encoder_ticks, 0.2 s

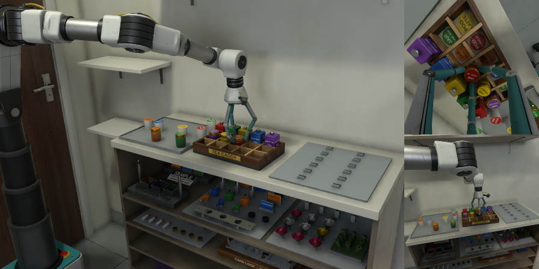R joints 82 78 -104 71 96 -64 -118, 471 -723 64, 8 0 -100, -34 94 -3, 40, tips 0 -25 199, 23 14 199, -22 13 200. Torso joints 499. Base. Camera -730 -1385 604, 77 53 -36, 55 -83 -4
2980,2933,865,2855,3138,1319,706,40,0,-25,199,23,14,199,-22,13,200,499,0,0,2048

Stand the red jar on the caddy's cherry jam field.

2980,2934,865,2855,3138,1319,706,44,0,-28,199,25,14,200,-24,15,200,499,0,0,2048
